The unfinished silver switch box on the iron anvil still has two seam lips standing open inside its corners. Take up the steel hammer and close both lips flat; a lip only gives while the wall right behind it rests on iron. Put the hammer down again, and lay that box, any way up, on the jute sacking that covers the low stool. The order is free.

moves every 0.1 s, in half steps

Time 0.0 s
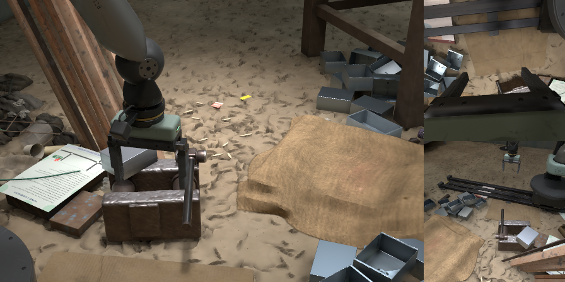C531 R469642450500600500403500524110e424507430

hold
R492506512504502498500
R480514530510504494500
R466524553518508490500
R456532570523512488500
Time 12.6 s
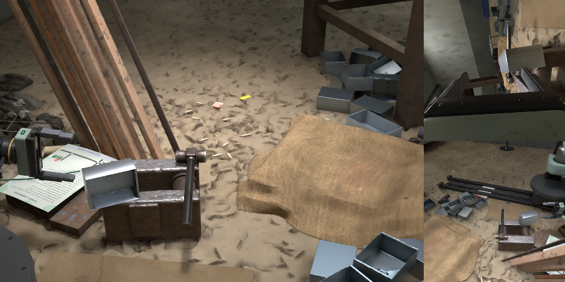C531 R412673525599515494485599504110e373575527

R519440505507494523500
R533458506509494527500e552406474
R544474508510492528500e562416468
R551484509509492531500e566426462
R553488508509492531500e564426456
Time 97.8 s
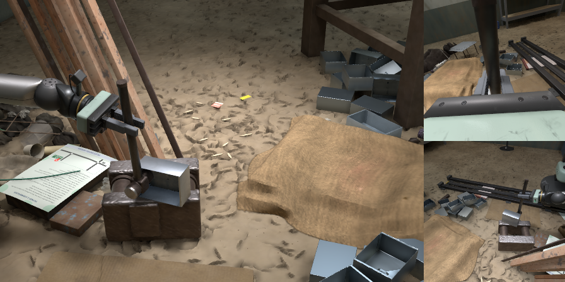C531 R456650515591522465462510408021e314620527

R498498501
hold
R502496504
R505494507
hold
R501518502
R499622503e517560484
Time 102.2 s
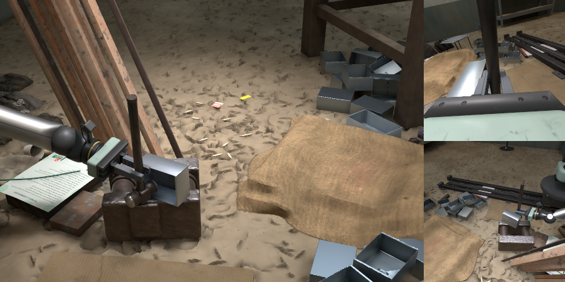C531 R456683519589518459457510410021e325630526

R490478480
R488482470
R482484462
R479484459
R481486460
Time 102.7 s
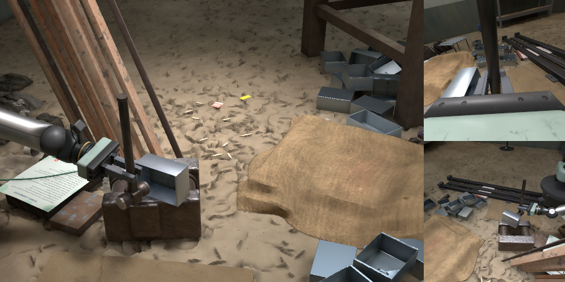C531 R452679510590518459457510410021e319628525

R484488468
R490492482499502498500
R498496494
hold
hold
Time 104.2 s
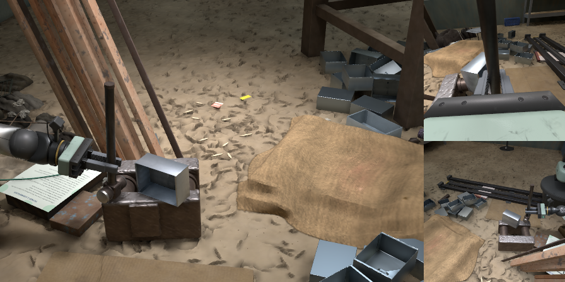C531 R440680523597520486486499401021e301632517

R499512524
R499514513500498500500
R500514504
R499510503
hold
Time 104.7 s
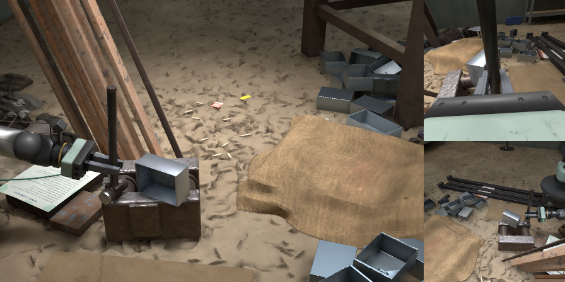C531 R440684527597520486486499401021e303634517

hold
hold
R499498498
R500502500500500500523
R500502500
hold
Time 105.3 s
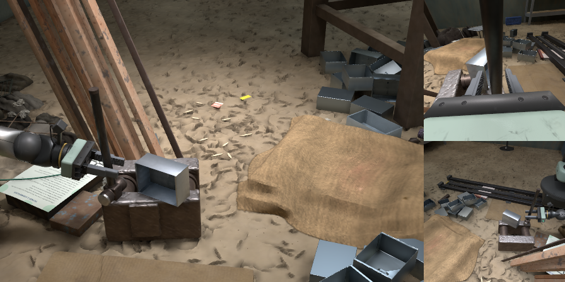C531 R440684527597520486486499401045e303634517

hold
R500500500500502500500
R501480497501506502500
R502456495502512504500e506450526
R503430492502518506500
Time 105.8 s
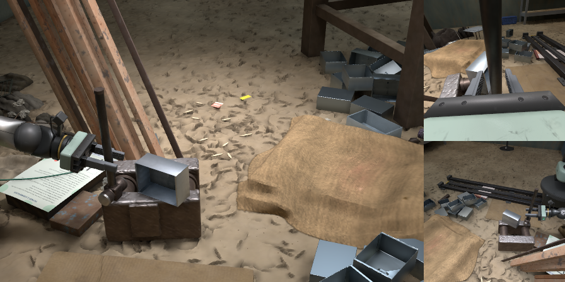C531 R440678526596522480480499402044e304628520

R503412492502524506500
R505404491502526506500
R505404491503526507500
R504404490503526507500
R502408490502526506500
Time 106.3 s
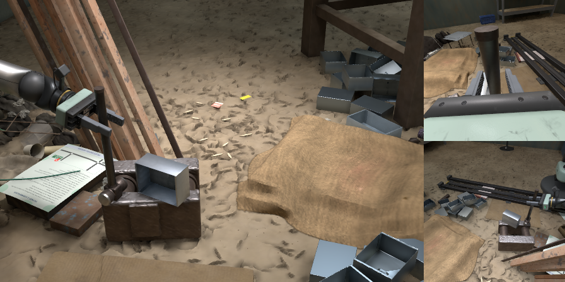C531 R441654524588528461459500409044e311596529

R501424493502522506500e528422506
R502444495502516504500
R503468497
R500490500500502500500
hold
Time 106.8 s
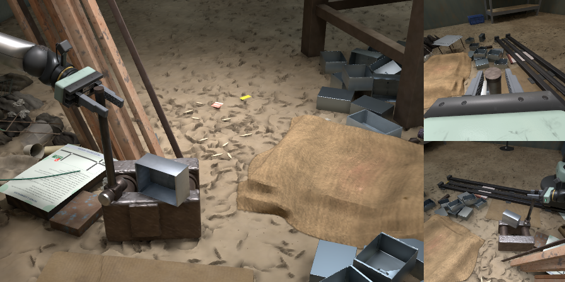C531 R441641523581531451448500414044e315583530

hold
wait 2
R500500500500500500460
R500500500500500500460
R500500500500500500460
R500500500500500500479
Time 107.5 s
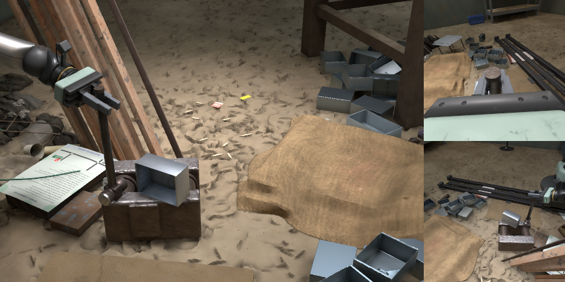C531 R441641523581531451448500414021e315583530

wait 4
R500492500
R501482502
R509474511
R516476524
R523482540502502499500
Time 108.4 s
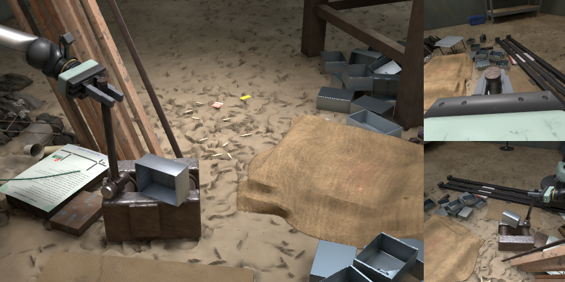C531 R443637526581531450448499415021e317580530

R530490552
R535494557502502499500
R534496555500502500500
R534498555501502502500e554520510
R535498557e553522508
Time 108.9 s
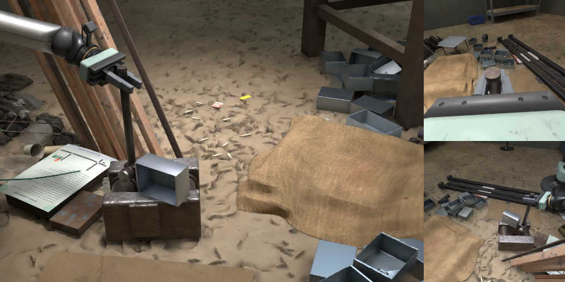C531 R453637542579531448445499416021e331583533

R536496555502502499500e556518505
R536496550
R538498539
R539498525
R541498505500500500500
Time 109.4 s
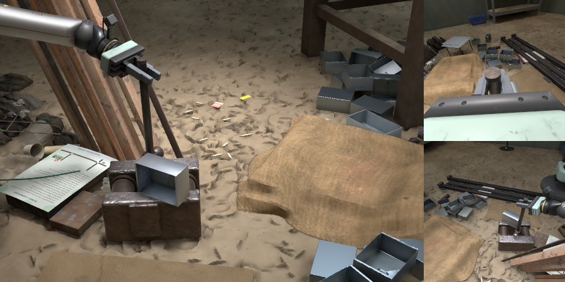C531 R463637552579531447445500417021e346588533

R544498491
R545496483
R542498482
R525498481
R504498483
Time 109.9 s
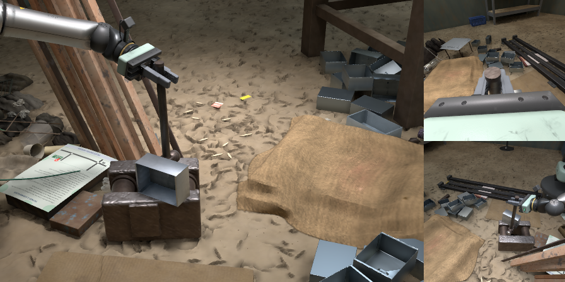C531 R473637548579531447444500417021e355590532

R492496486501498502500
R492496490501494502500
R492496492501492502500
R494496492500492500500
R493496494498490501500
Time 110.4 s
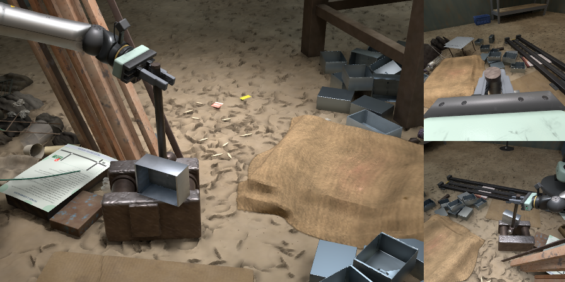C531 R471637545582531452449501414021e349587533

R493498494499490503500
R493498494499490503500
R495496493500492500500
R496496495500494500500
R496498495499494503500
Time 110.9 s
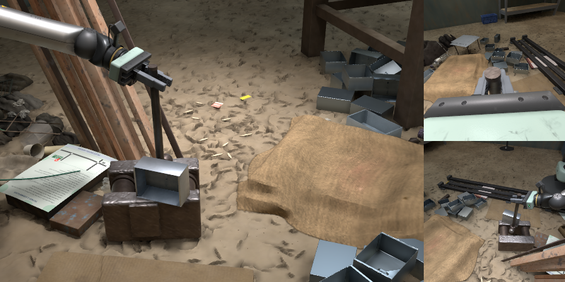C531 R470637544586531459457500410021e343585533

hold
hold
hold
R498494510500496500500
R494492518502492499500
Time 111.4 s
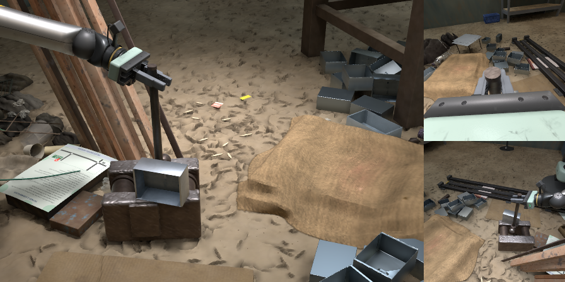C531 R470637544587531461459499409021e342585533

R484492524502492499500
R471492525500494500500
R459492521500496500500e461500499
R448492515e452500498
R448492504e455492497
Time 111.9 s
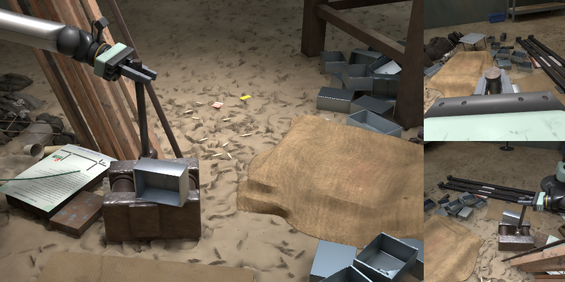C531 R459635550589531466464500407021e333584533

R453494491500502500500
R460496467500504500500
R467494447500506500500
R474494433500508500500
R475496428500508500500
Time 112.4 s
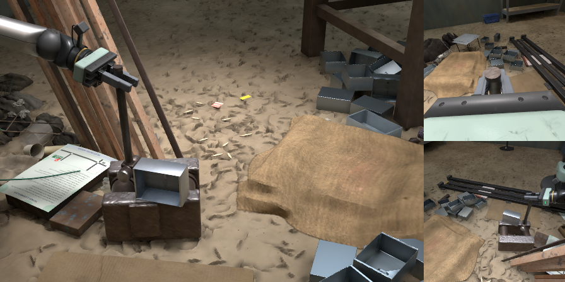C531 R450635537587531462460501408021e322581531

R474496426500508500500
R474496426498508501500
R476494426498508501500e468496491
R476496427500508500500e475498493
R480496430502508499500e480496493
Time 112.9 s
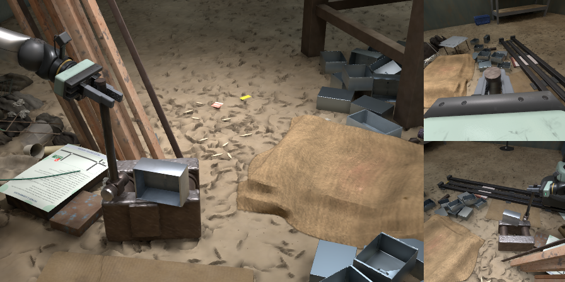C531 R443634517584531456454500411021e313579529

R486496434502508499500e490498496
R497496441506508498500
R508498447509510496500
R517500452509510496500
R521498457509508496500
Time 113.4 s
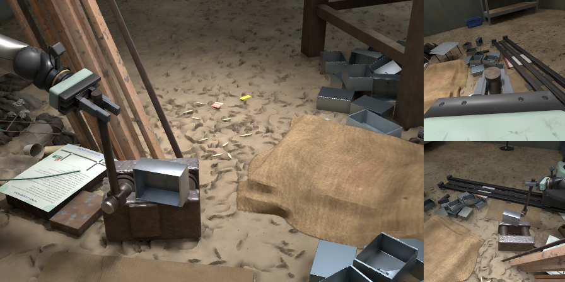C531 R445635501581531451447507416021e314580529

R519498466509508496500
R513498475507506497500
R506498489
R501496497
R500496500502500499500
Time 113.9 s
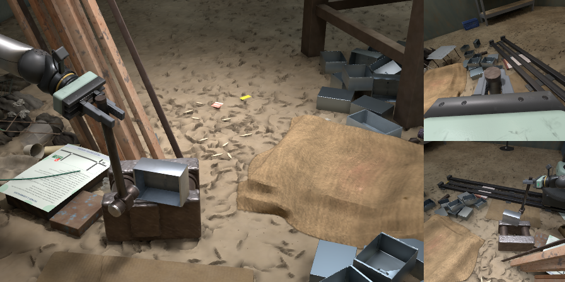C531 R448635497580532450444511418021e317580530

hold
R499498503
R504496509
R511494515504502500500
R520492522504504500500
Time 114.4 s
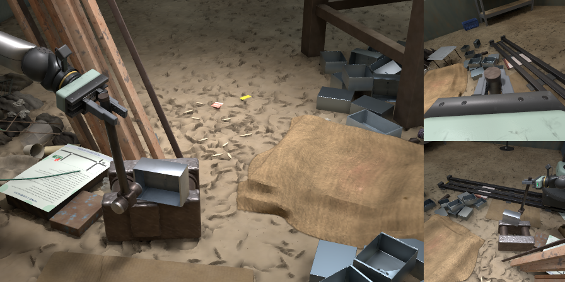C531 R450634499580532449443512419021e319580530

R523490529504504500500
R523490529
R523490529504502500500
R517490525
R511492521
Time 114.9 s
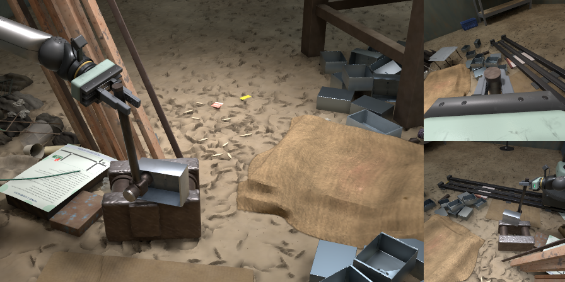C531 R455632507578533448441513420021e326577531

R506494515502500499500
R505494511
hold
hold
hold
R496502502
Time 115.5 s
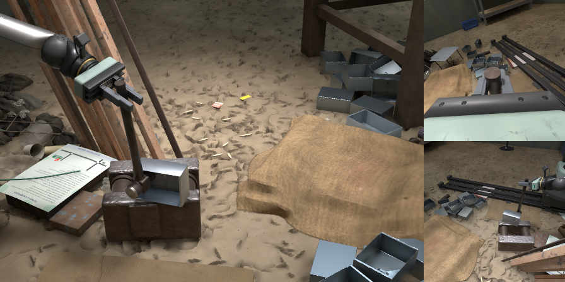C531 R456632508578533447441513420021e327577531

R494506500
hold
R498520501
R503620507e518596512
R505716513
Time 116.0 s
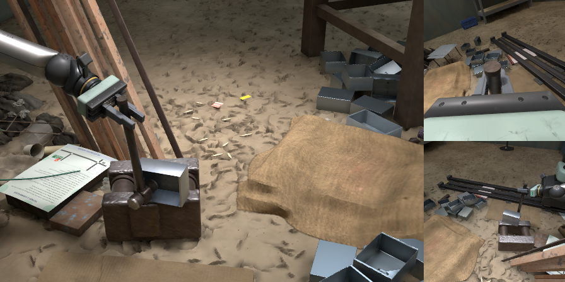C531 R457648509579531447441515421022e328587533

R505656513499500503500
R500496500500500500500
hold
R501498497
hold
hold
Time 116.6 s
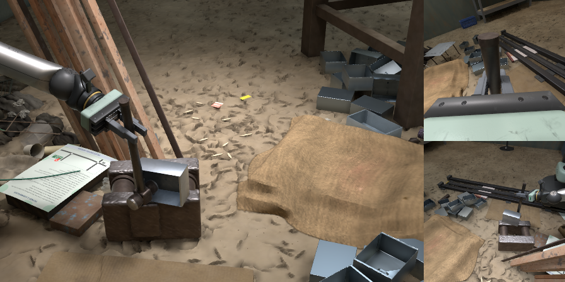C531 R457652509578532447441514421021e329594533

R500488500
R500478500499498498500
R500468504497494499500
R498464510497488497500
R498462510496486495500
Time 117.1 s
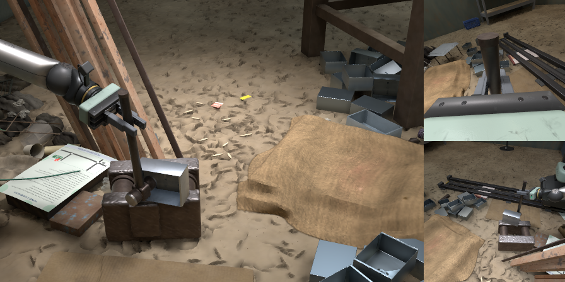C531 R457647510581530450445512418021e327592533

R498466510497486497500
R498476505497490499500
hold
hold
hold
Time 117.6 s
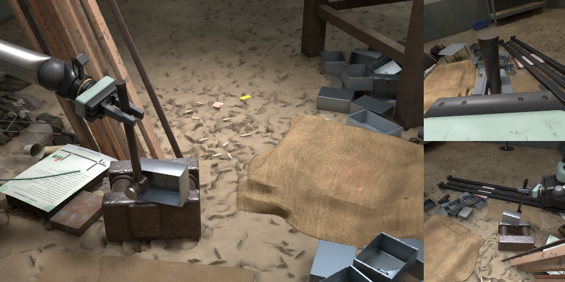C531 R456642511585527455451511414021e323591532

R499500503
R500500504
R500498504
R499516503
R499618509502500499500
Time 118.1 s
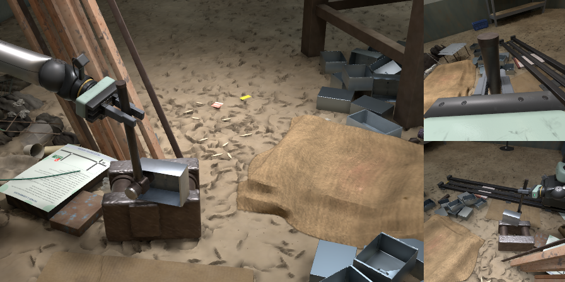C531 R456644512585527455451511414021e323593532

R502702514e527660491
R503630512e520602492
R502498499501500502500
hold
hold
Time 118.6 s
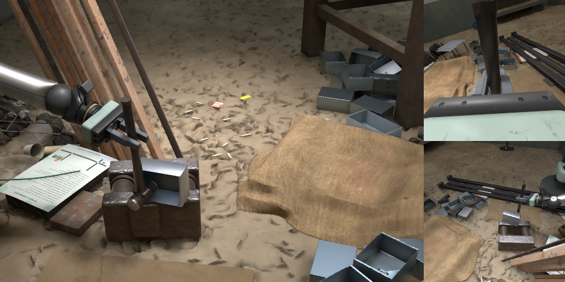C531 R457658513586526456451513414021e325605532

hold
hold
R499490498
R498482494
R491476484
R483478475
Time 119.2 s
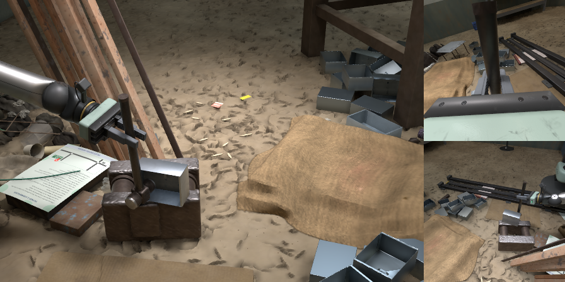C531 R456655510586526455451513414021e323603532

R477484464
R472488459
R468490474497496499500
R464490496494488500500
R456492520490482502500
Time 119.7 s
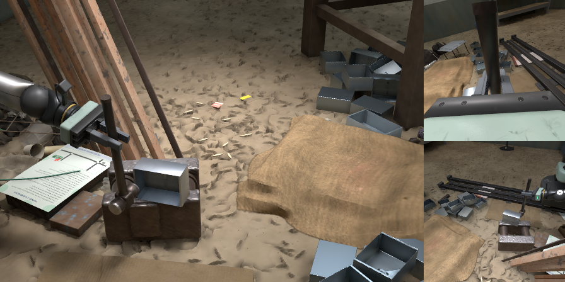C531 R447653505588525460457509410021e313603530

R455492538487478501500
R464494549487476501500
R477494553489474500500
R494494563494476500500
R511496573498478501500
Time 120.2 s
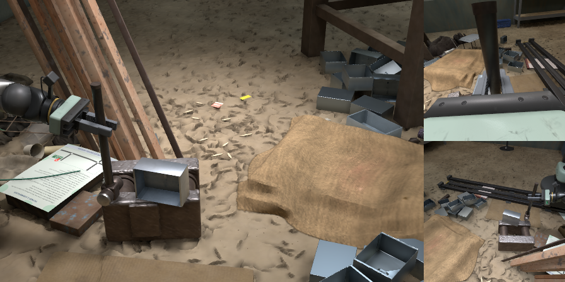C531 R441652520595523479478500402021e300606525

R521496578500478500500
R525498576499476498500
R525498576500476500500
R523498577500478500500
R523496577500478500500
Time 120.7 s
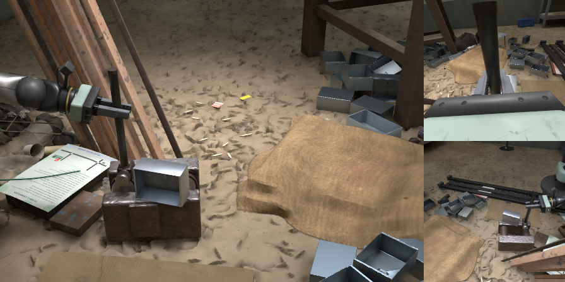C531 R447652542598522500500500400021e304612525

R525496576500476500500
R529496570500474500500
R536498561498474501500
R545498551498472501500
R553498543500470500500e554552499
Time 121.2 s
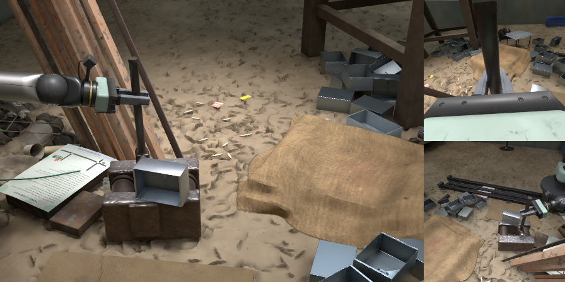C531 R458652559594523524525500403021e313621526

R556498535500468500500e563558496
R559498532500466500500e570548497
R562500529499466498500e581530501
R559500527499466498500e584512504
R548502521500472500500e574498506
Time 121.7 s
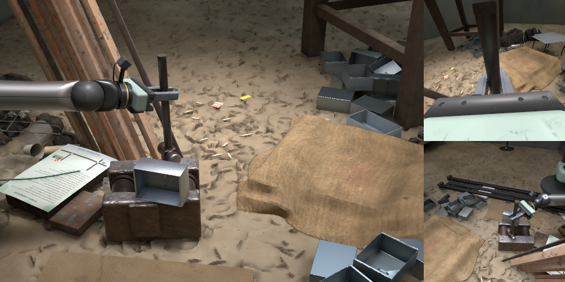C531 R473654568583522552553500415021e333632526

R535508516500480500500e559492506
R519514509500488500500e534494503
R506516500e516494502
R499514498e505494502
R502506499e504490505
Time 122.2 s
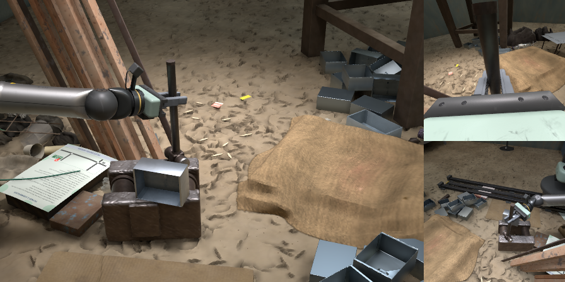C531 R477658570579522558559500419021e342631526

R502502499e504490505
hold
hold
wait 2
R500504500498500501525e502488504
Re505482507
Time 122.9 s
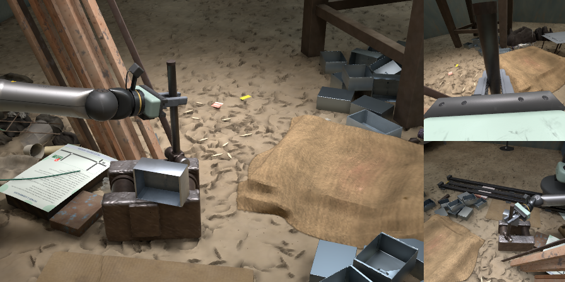C531 R477658570579522558559500419021e342629527

Re502484506
hold
R497500499
R487500490e490484506
R474500480e480472510
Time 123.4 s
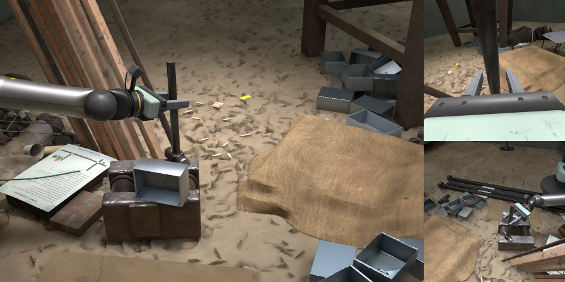C531 R476659569578523557559500419046e341626529

R460498471e466462512
R447500461500498500487e459460511
R444502449502494499500e460482503
R449504439502486499500e477492501
R452510427503476497500e506502500
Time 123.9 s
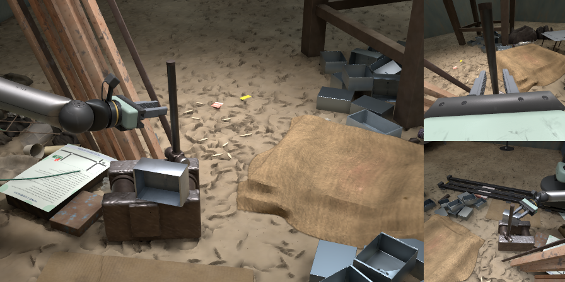C531 R462659556575522562563500423033e332619530

R456512414505468496500e532508500
R455514408505464496500e554512499
R455516408505464496500e580502499
R458520414505466496500e587516490
R463528420507466495500e577550477
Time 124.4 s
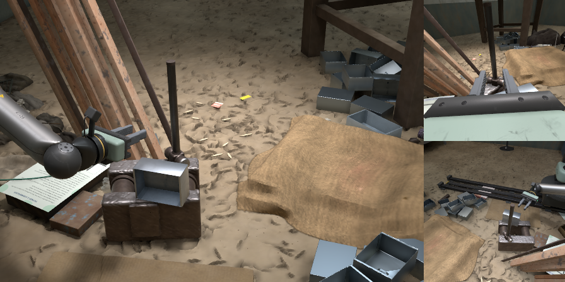C531 R451662534556517581582500443033e347621530

R472548438511470495500
R483568453513474495500
R492584471513478495500
R498592484513482495500e555560455
R501584493511488495500e555534464
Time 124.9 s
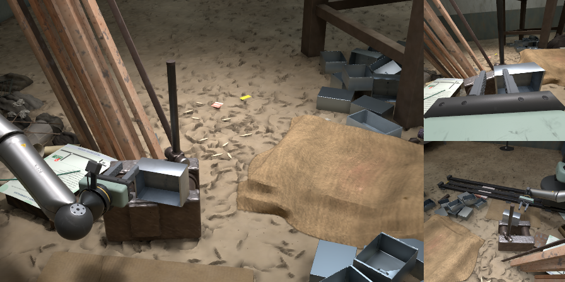C531 R445682521534504594594500466033e363641519

R503568501507494497500e544516475
R502548506e531504487
R503532507e517502493
R502516506e506500498
hold
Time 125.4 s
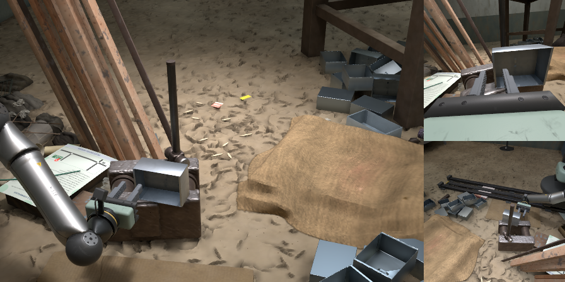C531 R446694522532500595595500468033e371643515

hold
R505500513e509486505
R510500528e518474508
R512498534e512476508
R510498535
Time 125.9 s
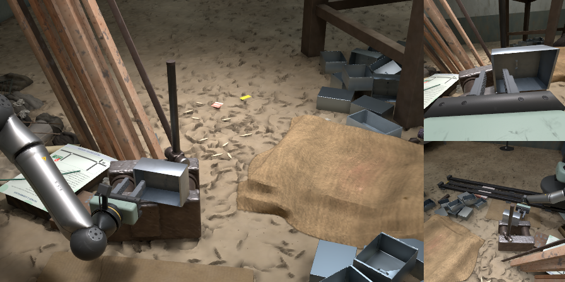C531 R448694526532500595595500468033e373639516

R509500533
R510500530
R506498519
hold
R500500500
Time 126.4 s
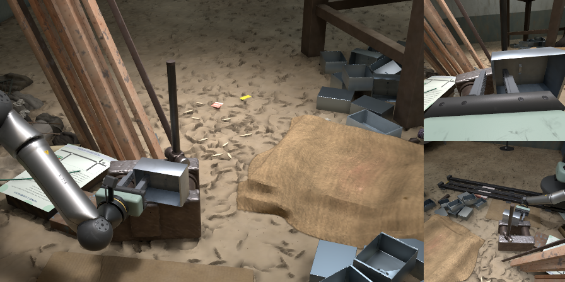C531 R450694533532500595595500468033e372637517

R500500500500500500467
hold
hold
hold
hold
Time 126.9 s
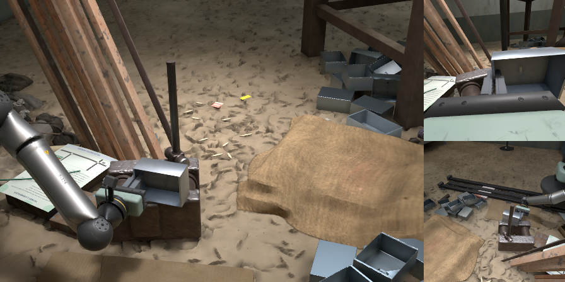C531 R450694533531500595595500469004e372637517

hold
R501486497
R501470497
R499456498
R497448497497498499500
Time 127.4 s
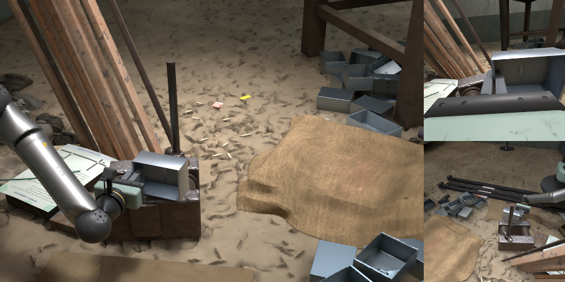C531 R450687533531501595595500468004e372634519

R495452498493496499500
R491464499487494501500
R486478504479492502500
R483488505472490501500e470486517
R481494506470490500500e476478516
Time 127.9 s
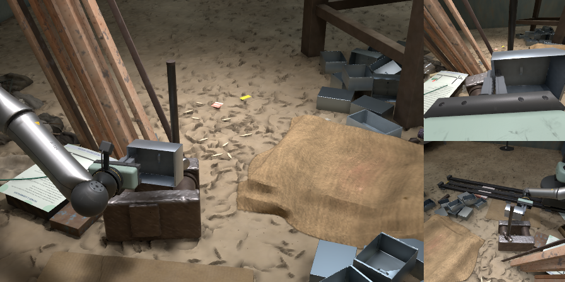C531 R447680533525517595597497475004e366629524

R479496507470488500500e481470517
R479496507468488500500e485466515
R479496507468488502500e484460518
R480496504468488502500e485462515
R479496502466488501500e482462514
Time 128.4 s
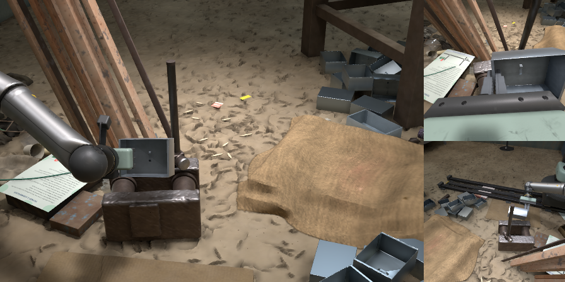C531 R440679535513549586599493489004e361619528

R480496504466488501500e480458515
R480496504468488502500e481462512
R479494502468488502500e473478509
R479494502468488502500
R479496502468488500500
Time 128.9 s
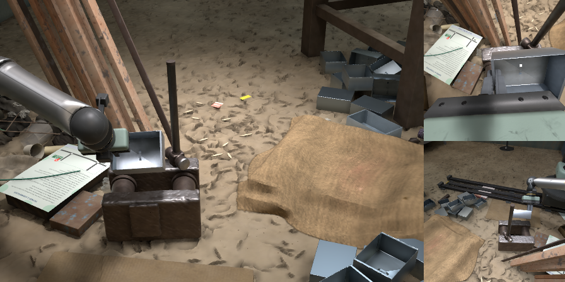C531 R435679535503572570600495501004e354611531

R480494500468488500500
R480492500468488502500
R481492501468488502500
R485494500475490502500e480490504
R489496500483492501500e493474505
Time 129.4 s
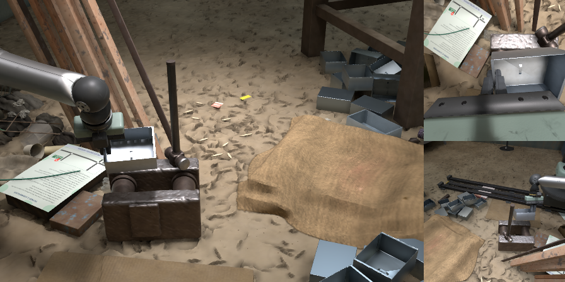C531 R429677535495590544599499513004e346611532

R494496500491496499500e497476503
hold
hold
hold
B500498500
